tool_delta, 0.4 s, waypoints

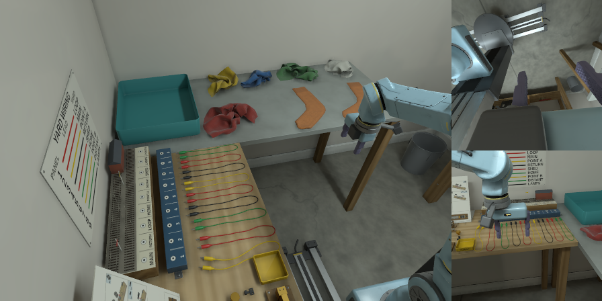R 411 616 650, 0 100 0, -19 0 98, 72. Base. Camera 865, 0 69 72, 100 0 0

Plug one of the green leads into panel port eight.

R500500509
